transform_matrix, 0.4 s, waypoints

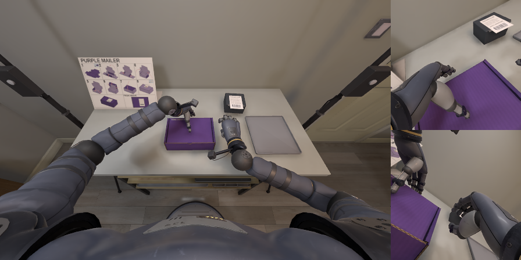R 508 -129 411, 67 6 -74, 74 8 67, 29, tips 14 25 123, 22 69 127, 3 68 126, -12 67 122, -28 70 109. L 564 20 378, -14 -31 -94, -99 12 11, 96, tips 14 14 122, 21 -105 124, 4 -105 125, -12 -106 122, -28 -104 103. Base. Head 0 54. Camera 122 0 920, 58 0 -81, 0 -100 0
right matrix: -0.098 0.737 0.669 0.508 0.995 0.080 0.057 -0.129 -0.012 0.671 -0.741 0.411; gripper: 0.029; thumb: 0.014 0.025 0.123; index: 0.022 0.069 0.127; middle: 0.003 0.068 0.126; ring: -0.012 0.067 0.122; little: -0.028 0.070 0.109
left matrix: -0.076 -0.987 -0.142 0.564 -0.943 0.117 -0.313 0.020 0.325 0.110 -0.939 0.378; gripper: 0.096; thumb: 0.014 0.014 0.122; index: 0.021 -0.105 0.124; middle: 0.004 -0.105 0.125; ring: -0.012 -0.106 0.122; little: -0.028 -0.104 0.103
base: 0.000 0.000 0.000
head: 0.000 0.951

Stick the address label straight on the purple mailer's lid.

right matrix: 0.000 0.616 0.787 0.571 1.000 0.010 -0.008 -0.189 -0.013 0.787 -0.616 0.395; gripper: 0.026; thumb: 0.015 0.026 0.124; index: 0.021 0.067 0.125; middle: 0.003 0.067 0.126
left matrix: -0.146 -0.972 -0.186 0.565 -0.938 0.196 -0.286 0.029 0.314 0.133 -0.940 0.413; gripper: 0.071; thumb: 0.015 -0.007 0.124; index: 0.021 -0.091 0.125; middle: 0.004 -0.090 0.125; ring: -0.012 -0.092 0.122; little: -0.028 -0.095 0.107
head: -0.002 0.950
